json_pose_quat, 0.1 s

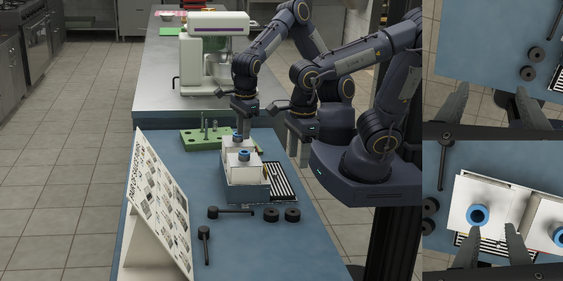R 442 58 218, 0 1 -100, 35 -94 -1, 30. L 340 353 270, 0 0 -100, 17 -98 0, 58. Base. Camera 668 1473 820, -8 -91 -40, -100 8 1
{"right": {"position": [0.442, 0.058, 0.218], "rotation": [0.004, -0.984, -0.176, -0.001], "gripper": 0.030}, "left": {"position": [0.340, 0.353, 0.270], "rotation": [0.001, -0.996, -0.087, 0.001], "gripper": 0.058}, "base": [0.000, 0.000, 0.000]}

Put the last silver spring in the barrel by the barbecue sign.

{"right": {"position": [0.448, 0.004, 0.214], "rotation": [0.004, -0.985, -0.172, 0.000]}, "left": {"position": [0.341, 0.353, 0.271], "rotation": [0.002, -0.996, -0.087, 0.001]}}
